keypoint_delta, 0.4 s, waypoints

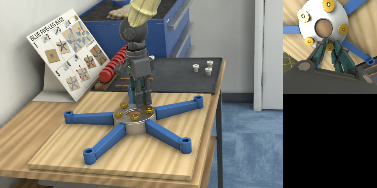R -55 567 1197, 1 100 0, -36 1 93, 22. Base. Camera 657, -4 42 91, 99 10 0

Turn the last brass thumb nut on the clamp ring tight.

R500500500491501520508500480 B500500500
